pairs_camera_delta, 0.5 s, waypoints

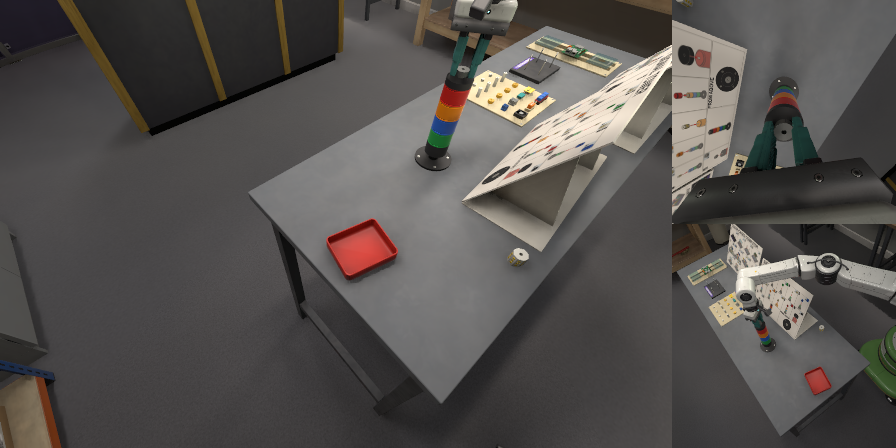R 260 -317 606, 0 59 81, -96 -23 16, 25. Base. Head -36 54. Camera 545, 0 -59 -81

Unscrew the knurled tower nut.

position x=+0 y=+0 z=+0 rotation rx=+0.0 ry=+33.4 rz=+45.9 grip=+15 | base forward=+0 left=+0 turn_left=+0.0 | head pan=+0.1 tilt=+0.0
